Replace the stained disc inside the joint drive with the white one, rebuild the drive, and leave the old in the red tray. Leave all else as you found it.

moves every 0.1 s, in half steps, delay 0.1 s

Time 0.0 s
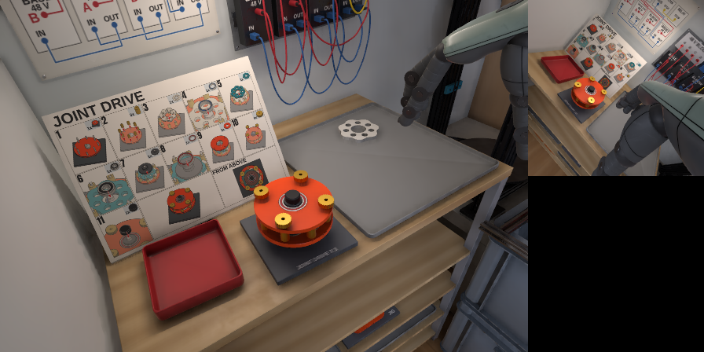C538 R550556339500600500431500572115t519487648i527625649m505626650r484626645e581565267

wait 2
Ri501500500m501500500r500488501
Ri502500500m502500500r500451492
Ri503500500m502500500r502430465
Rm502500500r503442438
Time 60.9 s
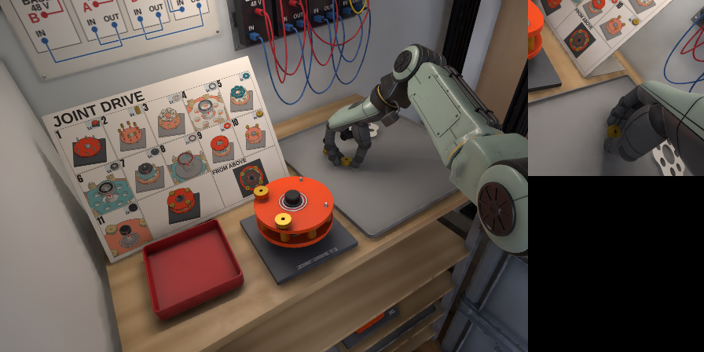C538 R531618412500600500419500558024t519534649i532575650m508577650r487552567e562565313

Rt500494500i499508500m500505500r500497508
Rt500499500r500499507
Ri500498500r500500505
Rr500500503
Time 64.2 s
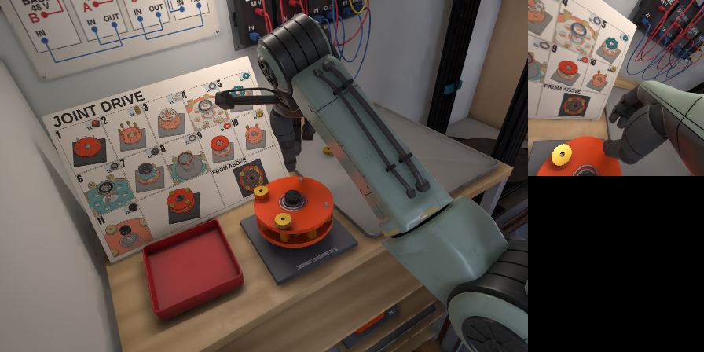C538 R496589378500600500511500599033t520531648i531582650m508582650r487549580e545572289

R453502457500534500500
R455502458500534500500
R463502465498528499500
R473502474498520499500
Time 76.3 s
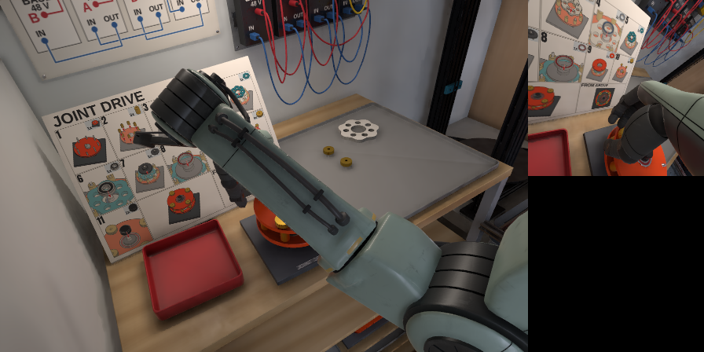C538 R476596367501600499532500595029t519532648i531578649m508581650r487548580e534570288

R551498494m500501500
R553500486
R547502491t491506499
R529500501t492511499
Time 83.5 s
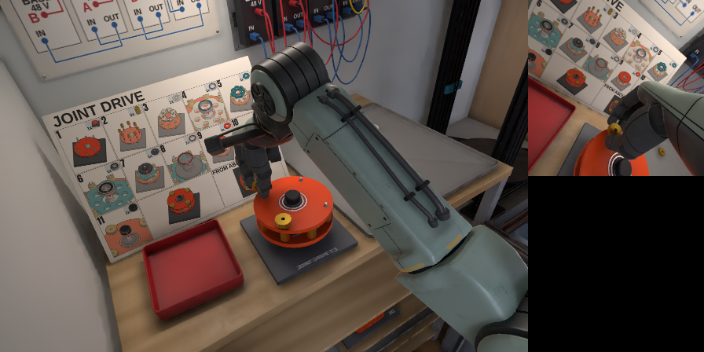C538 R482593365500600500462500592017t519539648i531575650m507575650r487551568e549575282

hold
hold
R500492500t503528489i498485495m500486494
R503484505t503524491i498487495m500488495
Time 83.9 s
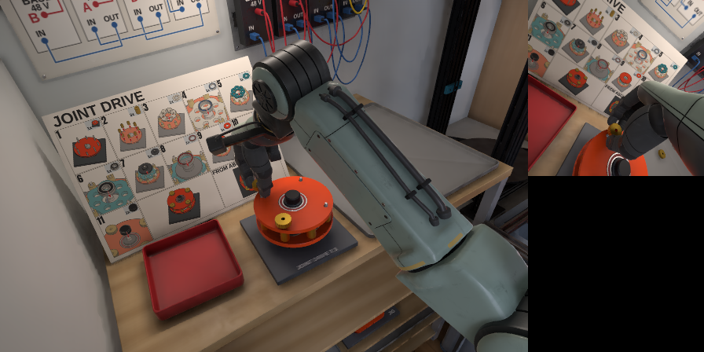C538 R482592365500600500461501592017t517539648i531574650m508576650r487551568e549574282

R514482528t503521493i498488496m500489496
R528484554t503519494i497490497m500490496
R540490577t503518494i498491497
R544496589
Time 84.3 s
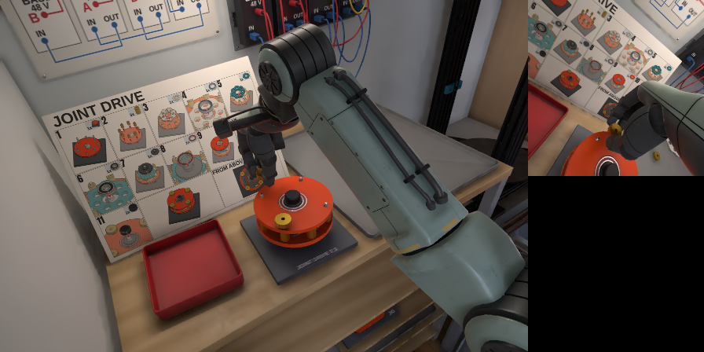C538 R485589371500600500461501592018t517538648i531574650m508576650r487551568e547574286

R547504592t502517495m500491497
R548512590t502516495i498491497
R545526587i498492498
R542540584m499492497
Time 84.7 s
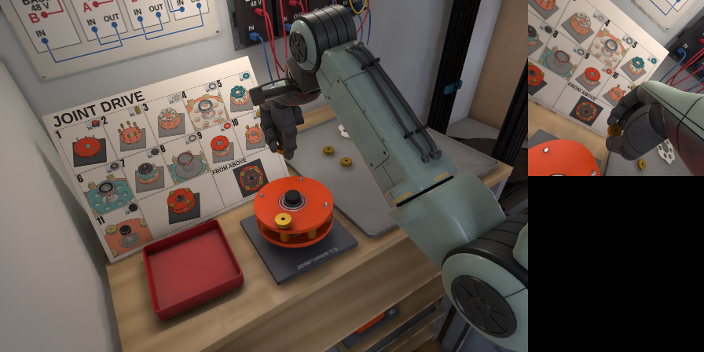C538 R496590391500600499461501592018t518538648i531574650m508576650r487551568e547571297

R541550579
R540556577
R536564569t503515496
R529568558504500501500
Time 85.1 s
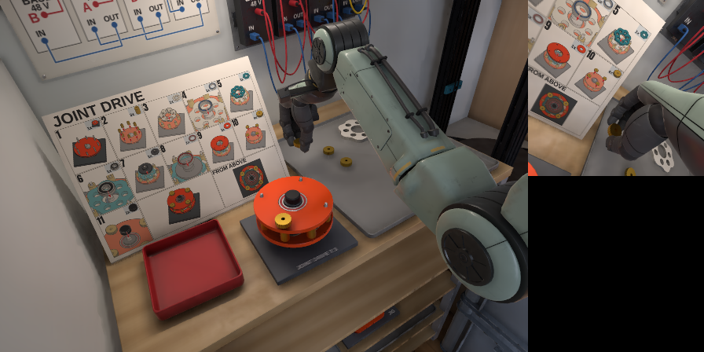C538 R505600409500600498461502592018t518538648i531574650m508576650r487551568e549567306

R519564538
R509552518t502515496
R503538503
R501524498
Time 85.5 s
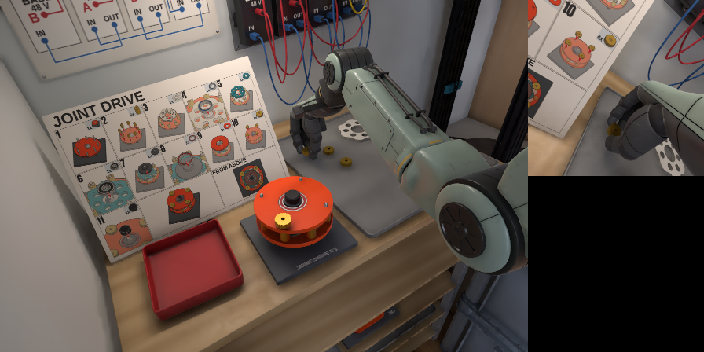C538 R509614418500600499461501592018t518538648i531574650m508576650r487551568e550565311

R499516497
R498510499t501511497i499493498m500494498
Rt500504499i500498499m500498499
Rt500499500i500501500m500501500
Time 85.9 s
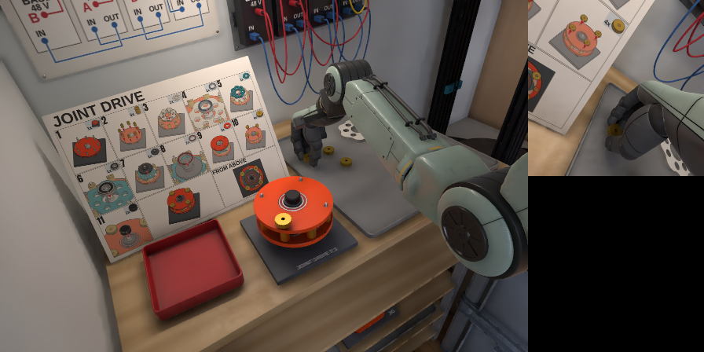C538 R509618418500600500461500592018t518538648i531574650m508576650r487551568e550566310

hold
R500500500i500501500m500501500
Rt500499500i500501500m500501500
Rt500497500i500503500m500503500
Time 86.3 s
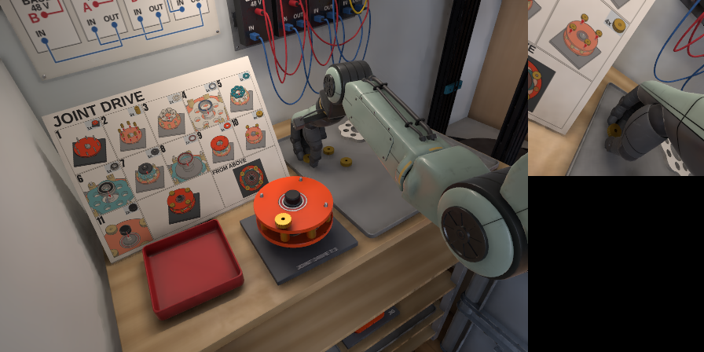C538 R509618418500600500461500592022t518536649i531576650m508578650r487551568e550566310

Rt501493500i499508500m500507500r500499503
Rt501490500i499509500m500508500r500498507
Rt501494500i500506500r500497508
Ri500502500m500502500r500499507
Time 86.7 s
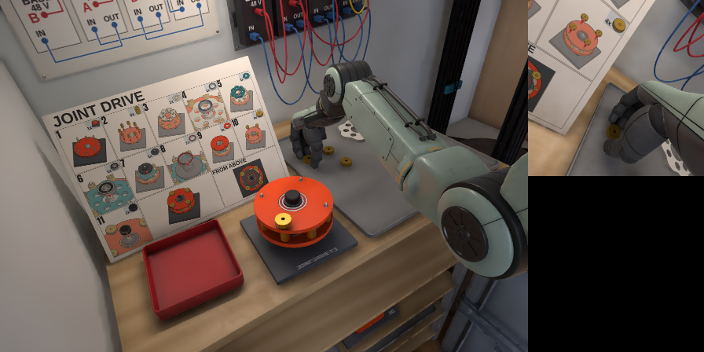C538 R509618418500600500461500592035t519529649i531583650m508584650r487550571e550566310

Rt500501500r500500505
Rr500500503
hold
hold
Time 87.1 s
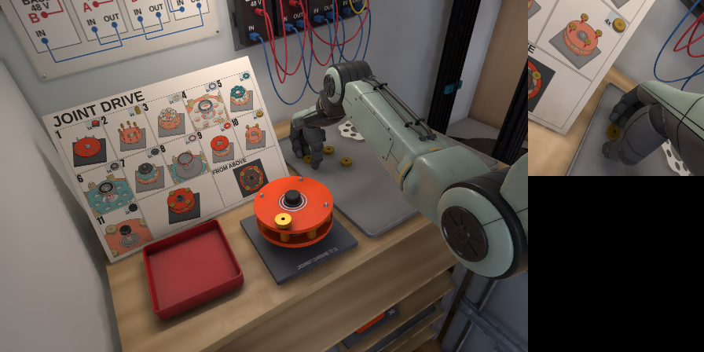C538 R509618418500600500461500592039t519527649i531585650m508586650r487549579e550566310

R500492500
R500484500
R500476500m500499500
R500472500t500502500i500497500m500497500
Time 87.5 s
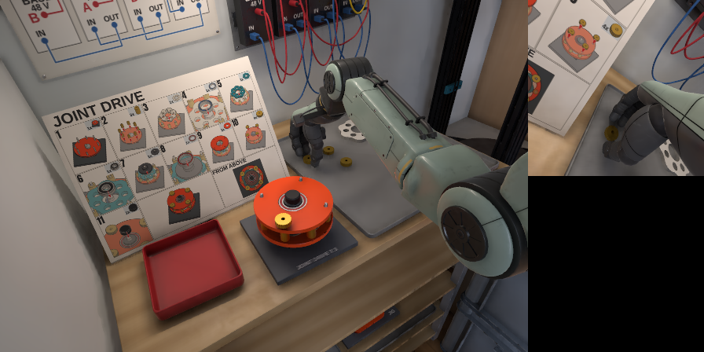C538 R509616418500600500461500592039t519528649i531585650m508586650r487548579e550566310

R500474500i500498499m500498499
R500480500t501507499i500495499m500496499r500500499
R500480500t501500500i500499500m500499500r500500501
R499474496500502500500t500504499i500497500m500497499r500500499
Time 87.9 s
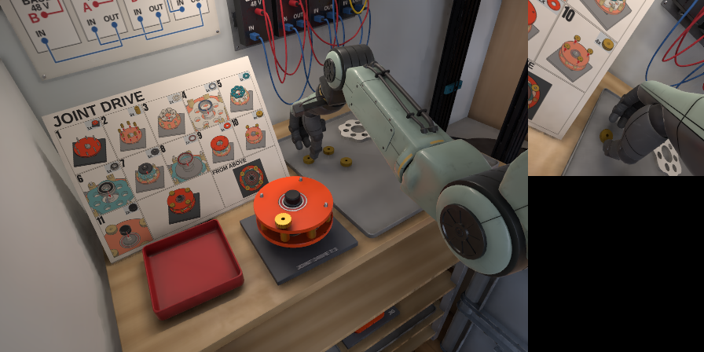C538 R509610418500600500461500592031t520532648i531582650m508582649r487548579e550566310

R494464475500506500500t500498500i500501500m501500500r500500501
R487458451498510499500
R484450434500514500500m500501501
R481444424500516500500
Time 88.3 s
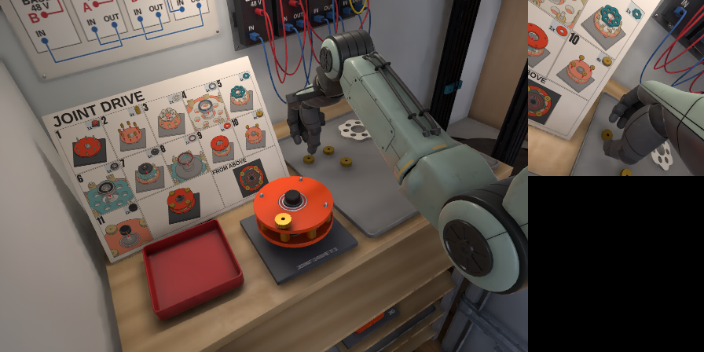C538 R507602411500600500466500594032t520531648i531582650m508582649r487548580e549567307

R480444420498518499500
R479448419498518499500
R479462413498518499500
R477478406496518499500
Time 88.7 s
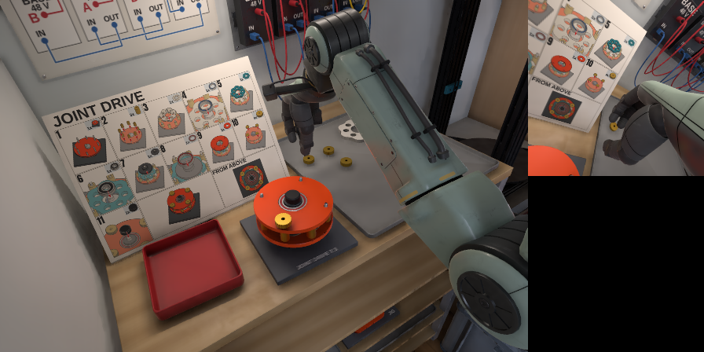C538 R503590393499600501479498598033t520530648i531582650m508582650r487548580e549571296

R475492403496516499500
R475500403498516499500
R475504403498518499500
R475504403498518499500
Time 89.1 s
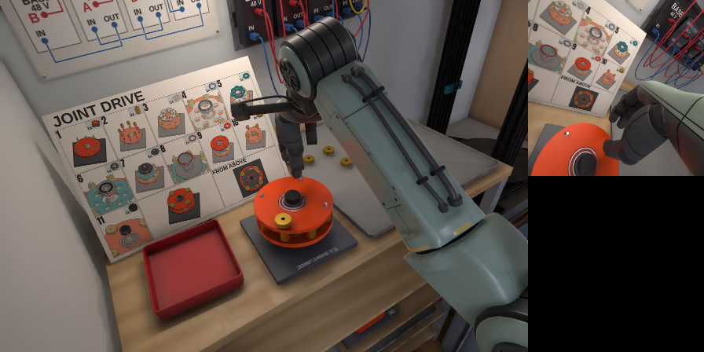C538 R498588372500600501493499600033t520530648i531582650m508582650r487548580e550574284

R475504403498516499500
R477504406498516499500
R481504424497512501500
R486504447496508501500
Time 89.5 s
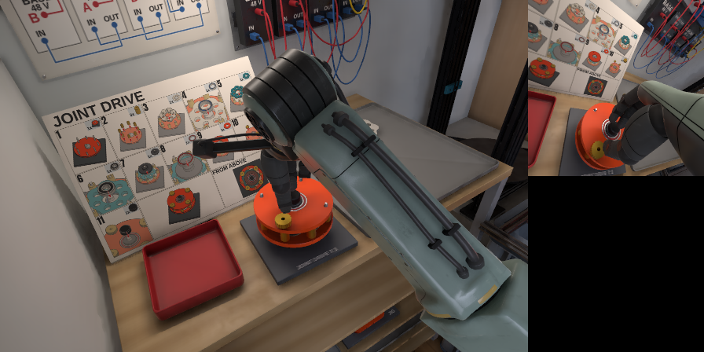C538 R493589351500600502505498600033t520530648i531582650m508582650r487548580e553576274

R492502472
R496502492498502499500
hold
R500500500
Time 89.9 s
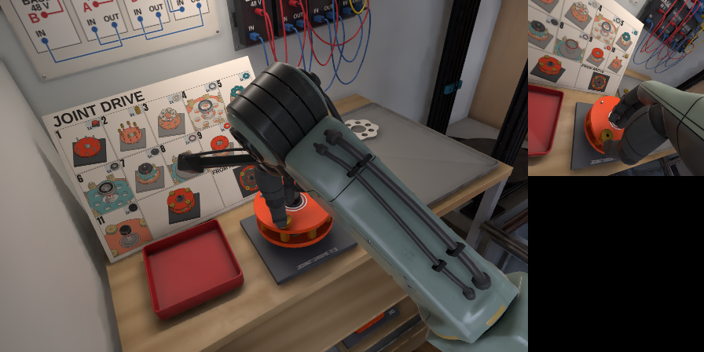C538 R492590346500600501509499600033t520530648i531582650m508582650r487548580e554576272

R500502500
R502516501
R502530501
R502528501
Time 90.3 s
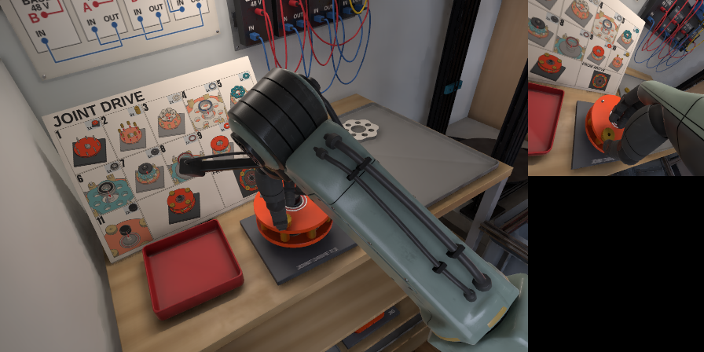C538 R492592346500600500508500600033t520530648i531582650m508582650r487548580e555576272

R503522499
hold
hold
Rt500502500i500498500m500496500
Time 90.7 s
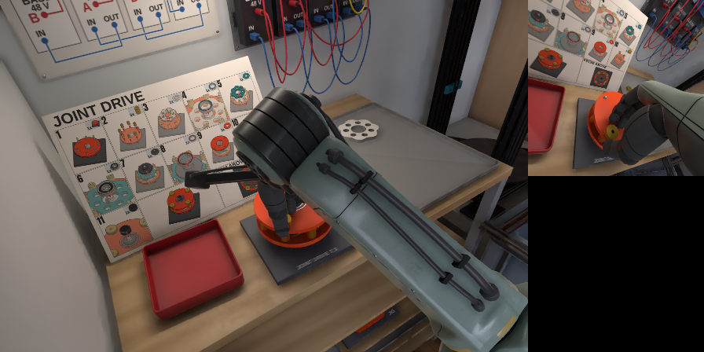C538 R492595346500600501508499600033t520530648i531582650m508582650r487548580e557576270

Rt500504500i500496500m500495500
R500504500m500495500
Rt500503500i500496500m500495500
Rt500503500i500496500m500495500
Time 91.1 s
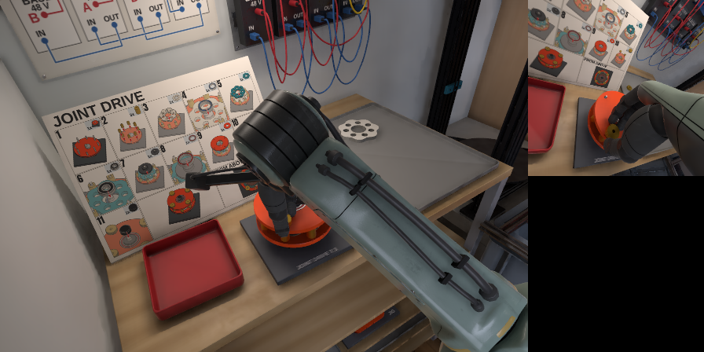C538 R492596346500600500508500600025t520533648i531579650m508576650r487548580e557577270

Rt499498500i500496500m500495500
Rt499499500i500501500m500499499
Rt501517495i499493498m500492496r500500498
Rt504535487i498484494m499484492r500500496
Rt504537485i498482493m499482491
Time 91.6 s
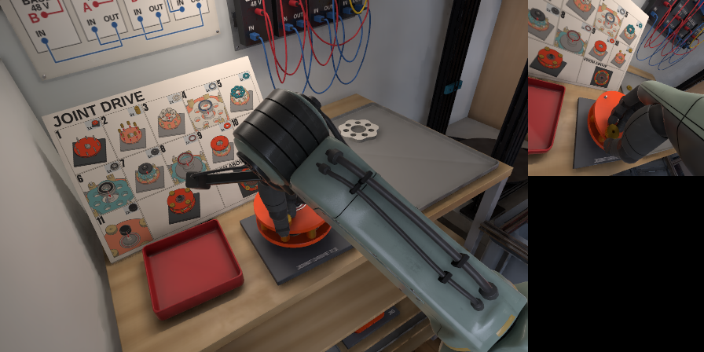C538 R492596346500600500508500600021t519534648i531576650m508573649r487548579e557577270

R497498501500488500500t504531488i497484494m499485493r500500496
R497498501500468500500t505536485i496481493m499483492r500500497
R497498501500454500500t506540482i496479492m499482491r500500497
R498498499500450500500t506544479i497477491m499481490r500501497
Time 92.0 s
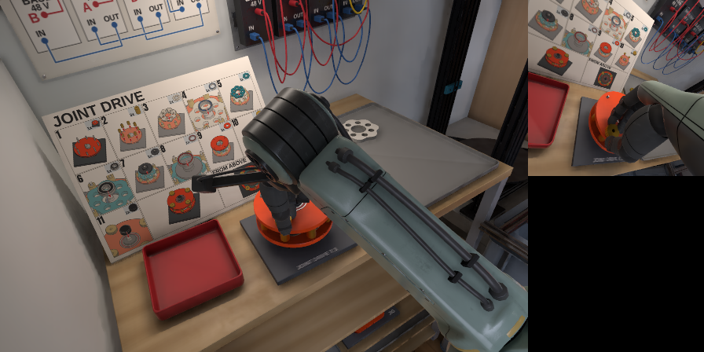C538 R493596346500600500497500600017t520537648i530575649m507570648r487548574e559577269

R498498499499448502500t504544479r500501497
R497498501499448502500t502543479i496476490m501484491r500501497
R497498501502450501500t500537483i496477491m504488494r500501497
R497498501502450501500t498541480i497474490m504487493
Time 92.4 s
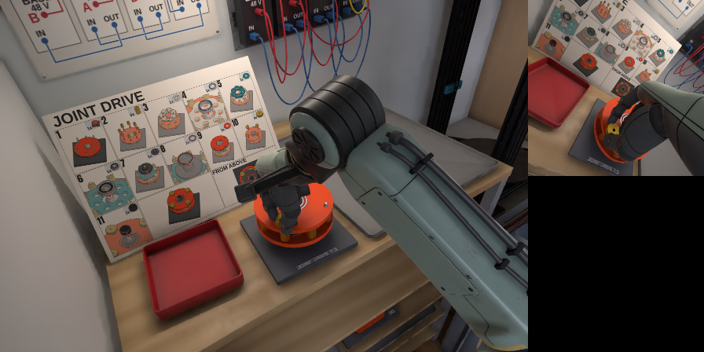C538 R493596346500600499460501591012t525539647i530576650m503565647r487550570e563577266

R496498501499446502500t495541480i497473489m502488493r500501498
R492500497498438499500t492541480r500502499
R491500495500432500500m500489494
R493500496500428500500
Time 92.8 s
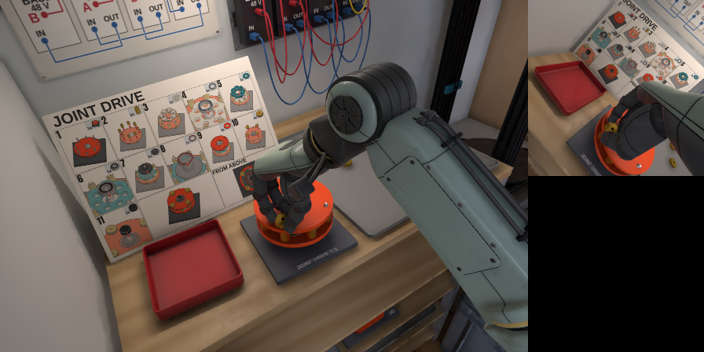C538 R493596347500600500427500568012t529539647i530577650m506565647r487551568e562577267

R495498496498438499500t493541480m501487493
R495500496498466499500
Rt496541480m500483491
R497500495498498499500
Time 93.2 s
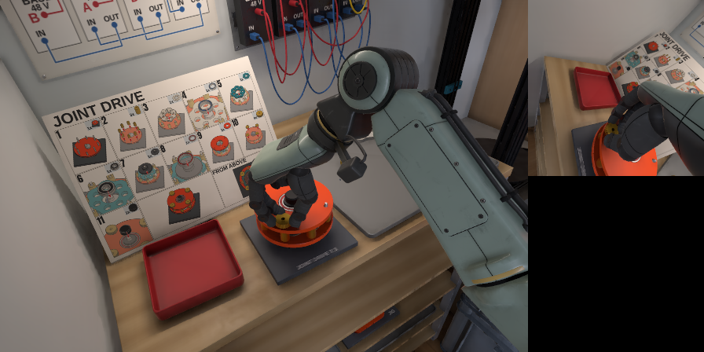C538 R493596347500600501405500533015t521539648i530576650m507569649r487552568e559576273

hold
Rt503541480i497476490m501481490
Rt502526490i498485495m501488494
Rt502504499i499498499m499497499
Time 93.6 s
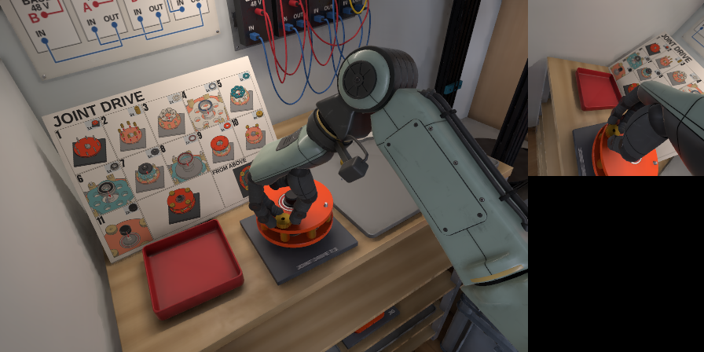C538 R492596346500600500405500532015t514539647i531575649m507571649r487552568e559576273

Rt505498501i499502500m498499500
Rm499500500
Rt504500500i499501500
R501502498t503500499i500501500m500500499
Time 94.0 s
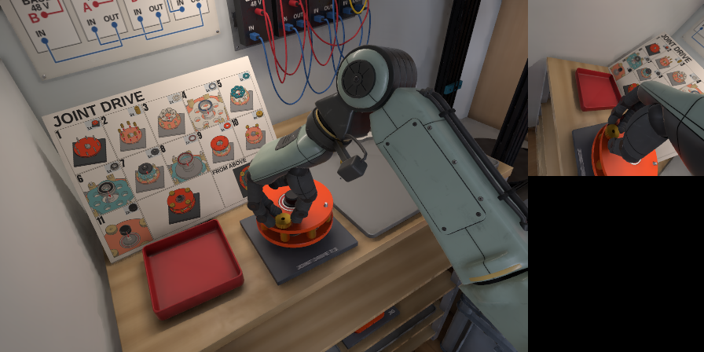C538 R492595346500600500405500532019t513536648i531577649m506572650r487552568e559576273

Rt502497499i500504500m499503499
Rt504494500i500507500m500508499r500498505
Rt504494501i500505500m501509500r500499506
Rt503498501i500502500m502505501r500499506
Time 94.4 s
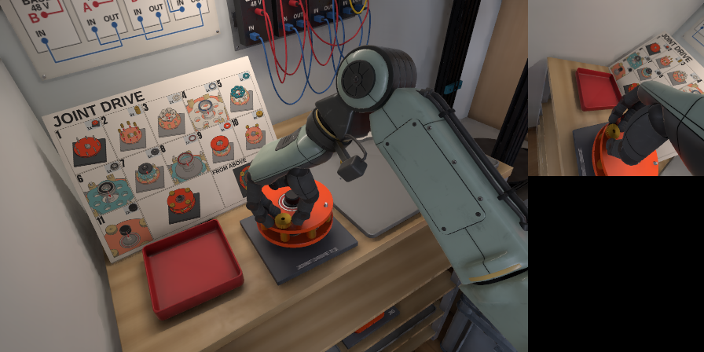C538 R492596346500600500405500532027t516533647i530581649m506576649r487551569e559576273

R505500497t501501501i500499500m502501501r500499506
R520500490i500498501r500498505
R525500477r500498504
R508500458i500497500m500497500
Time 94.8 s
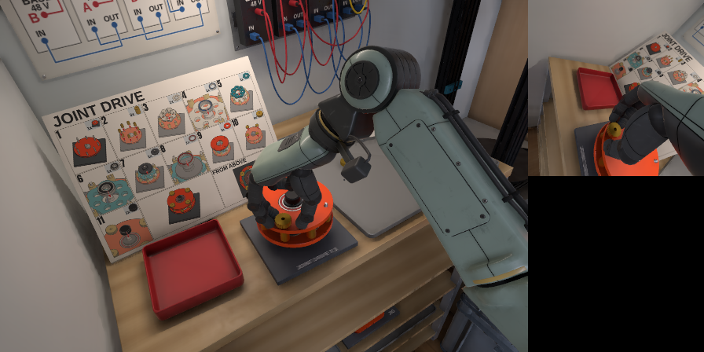C538 R494596345500600500405500532033t519531648i531583650m508583650r487549577e560577272

R483502456i500494499
R453502489i500498499m501486497r500500501
R446502524m500489497
R475500542i500501500m500498499
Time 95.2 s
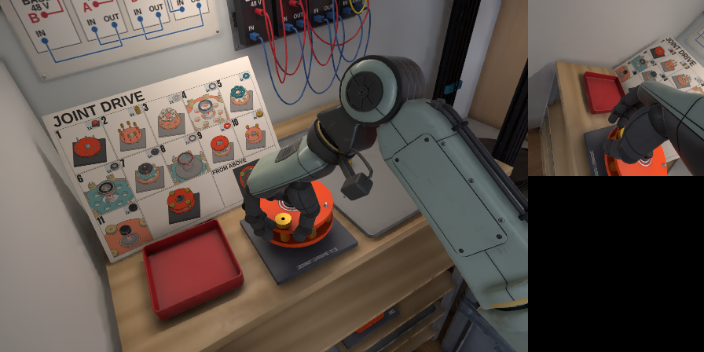C538 R490596340500600500405500532030t519532648i531580650m508581650r487548579e560577270

R508500547m500502500
R517498550m500503501
R527500547t489504499
R549500525t488511498
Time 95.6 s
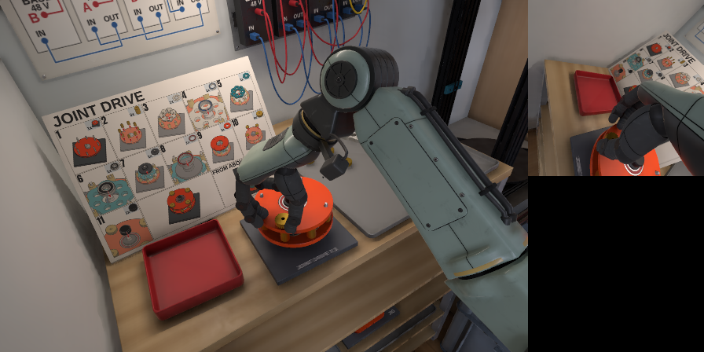C538 R489596348501600499405501532039t528523650i531581650m508580649r487548580e557576277

R556502489t494509499
R529500457t500501500
R497500440t503499501
R484502434i500488498
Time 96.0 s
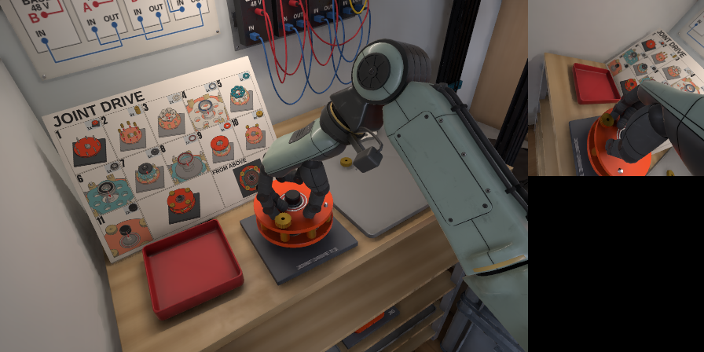C538 R497595349499600500405499533033t516534648i531591651m508580650r487548580e560576273

R475502447i499486498
R453502484i500495499m501488497
R446502522i500501500m500490497
R475502542m500498500
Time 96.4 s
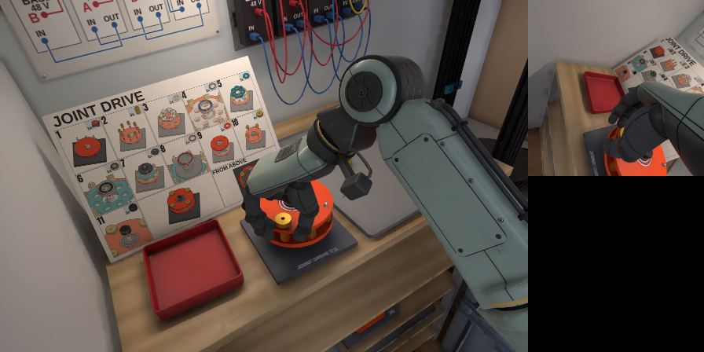C538 R490596340500600500405500532029t519532649i531578649m508582650r487548580e561577270

R505500548
R517498550t496501499m500502500
R527500545t489504499m500501500
R551500523t487510498
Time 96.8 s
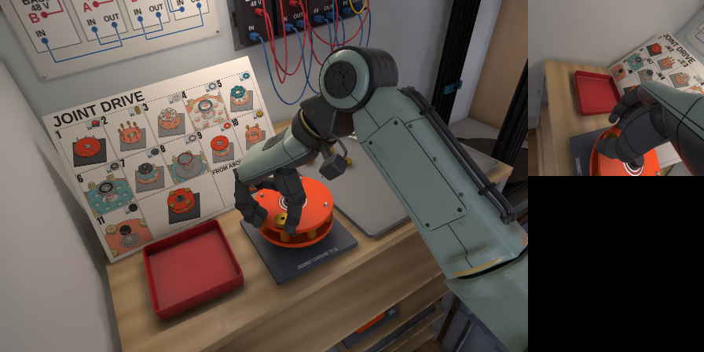C538 R489596348501600499405501532038t530523650i531580650m508580650r487548580e557576277

R558502492t493509498
R527500458t500502499
R497500440t502499500i500496500
R487502432t503498501i500488499
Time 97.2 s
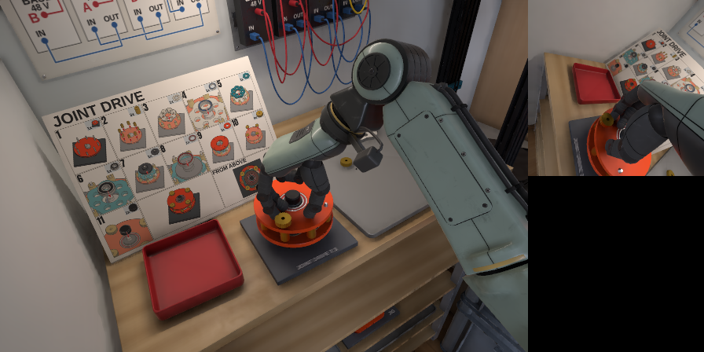C538 R497595349499600500405499533033t516533648i531591651m508581650r487548580e560576273

R475502447i499486498
R453502484i499494499m501487497
R446502522i500501500m500489497
R475502542m500498500
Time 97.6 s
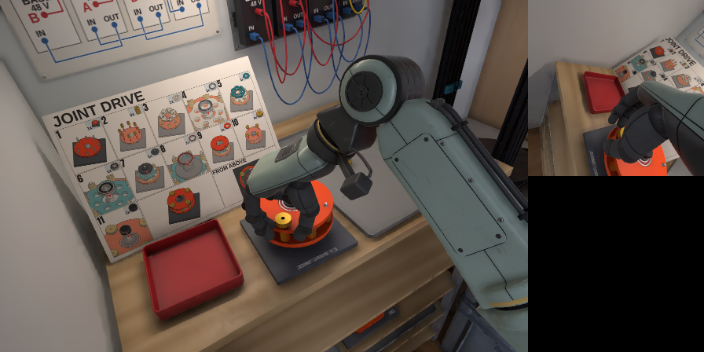C538 R490596340500600500405500532029t519531649i531577649m508582650r487548580e561577270

R506500546m500501501
R515498549i500501500
R525498546t490505499m500502500
R551500523t488512498
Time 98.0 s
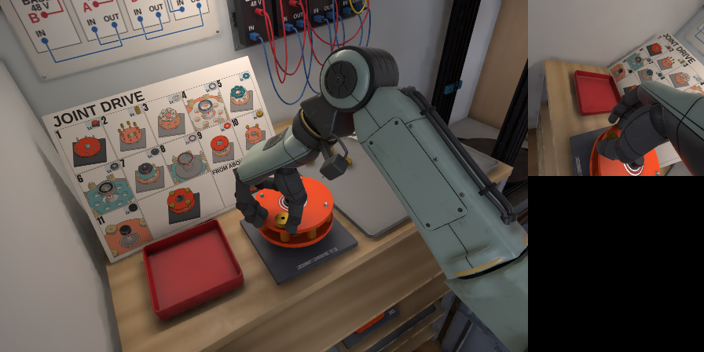C538 R489596348501600499405501532039t528522650i531580650m508580650r487548580e556576277

R558502490t495509498
R527500456t500502500
R497500440t502499500
R485502432t503498500i500488498
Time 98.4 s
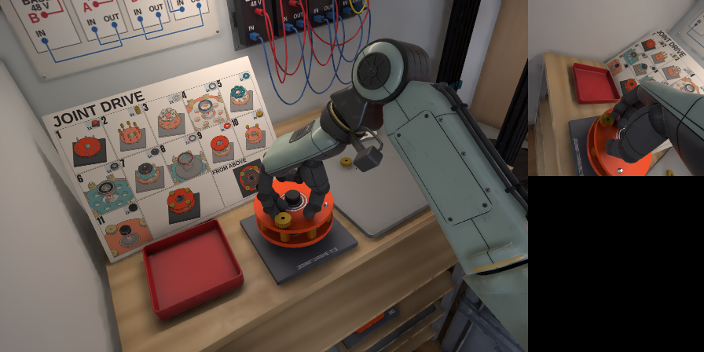C538 R497595349499600500405499533033t517534648i530591651m508581650r487548580e560576273

R473504447i499486498m501496499
R452502486t501499500i500495499m501487497
R446502522i500501500m500490497
R475500542m500497500
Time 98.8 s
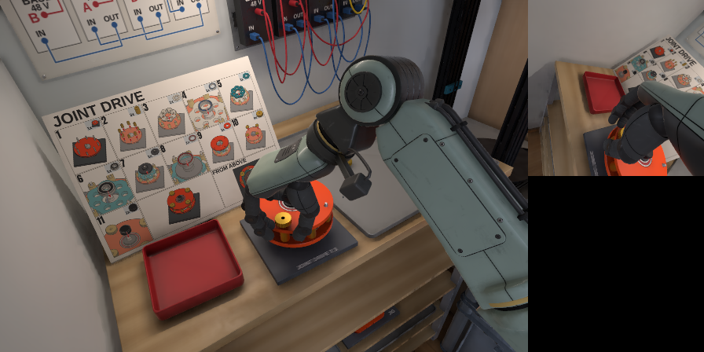C538 R490596340500600500405500532029t519532648i531578649m508582650r487548580e560577270

R506500546m500501501
R517498550
R527498545t489504499m500502500
R551500523t487511499
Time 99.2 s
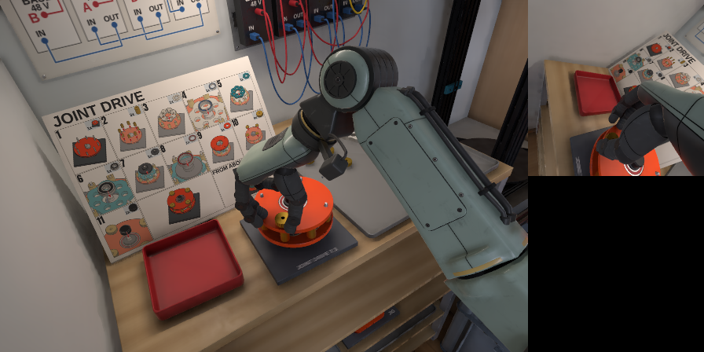C538 R489596348501600499405501532039t529522650i531580649m508580650r487548580e556576277

R558502490t494509499
R527500458t500502500
R497500440t503499500i500496500
R485502432i500488499
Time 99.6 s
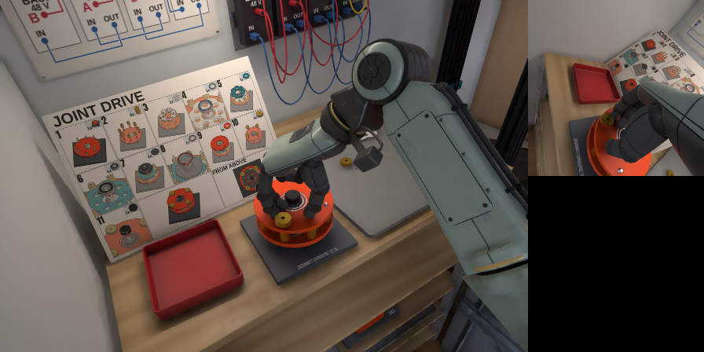C538 R497595349499600500405499533033t516533648i530591651m508581650r487548580e560576273

R473504447i499486498m501496499
R452504486i500495499m501487497
R448500523i500501500m500490498
R475500542m500497499
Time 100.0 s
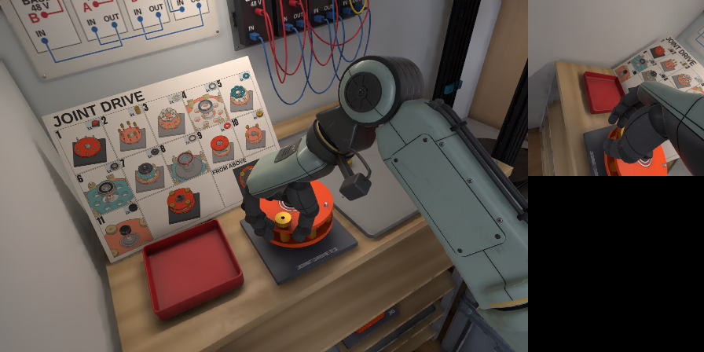C538 R490596340500600500405500532029t519532648i530578649m508582650r487548580e560577270

R506500546m500501500
R517498550i500501500
R513500549t489504499m500502501
R502500532t488511498
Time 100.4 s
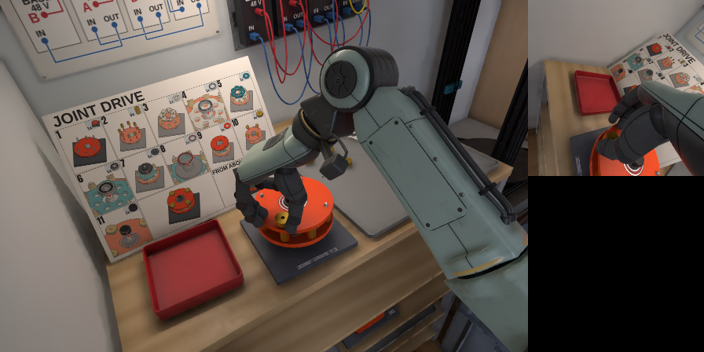C538 R489596348501600499405501532039t528522650i531580650m508580649r487548580e556576277

Rt493512498
R498500499t497507499
Rt502501500
Rt504498501
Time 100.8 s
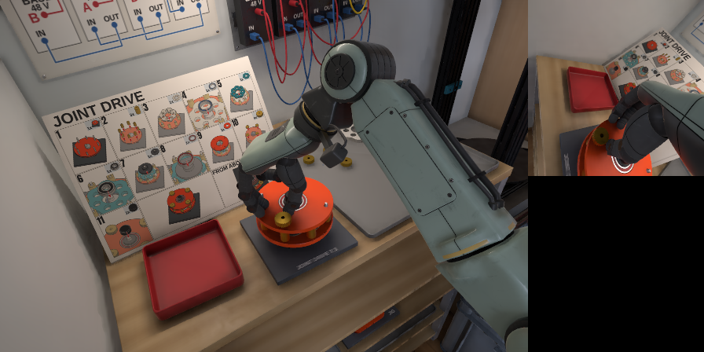C538 R489596353500600500405501532027t515534648i531581650m508580650r487548580e556576280

R502500501t504497501
R529500495t504497501
R562500485
R547498465
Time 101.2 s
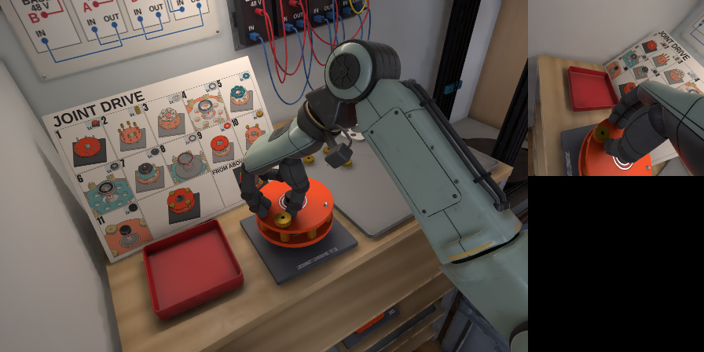C538 R492596352500600500405501532029t519532649i531581650m508581650r487548580e557576278

R508500450t499500500
R487504439i500489499
R480502439i500484498
R462502462i499487498m501491498
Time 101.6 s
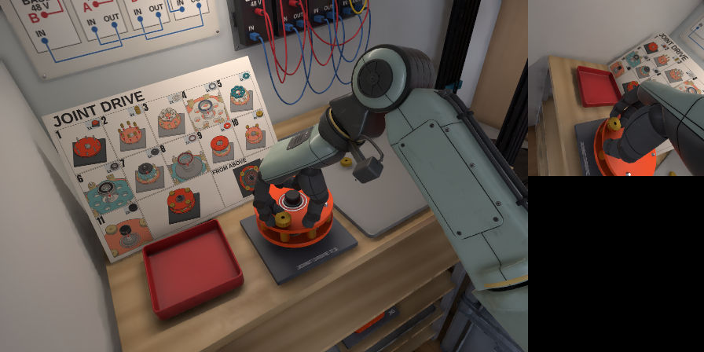C538 R496595344500600501406499533038t520531649i531588651m507589652r487548580e561577270

R444502504i500498500m501487497
R458502537i500503500m500495498
R492502548m500500499
R511500548m500502501
